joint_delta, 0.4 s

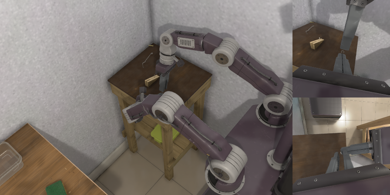R joints -11 52 50 16 78 -2, 539 -21 888, -5 27 -96, -17 95 27, 15. L joints 5 54 87 73 65 45, 536 4 847, 15 -85 -50, -98 -17 0, 0. Torso joints 541. Camera -143 733 2053, 47 -43 -77, -74 -66 -8

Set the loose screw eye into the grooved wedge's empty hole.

R497510511501479496497 L500500500500500500501
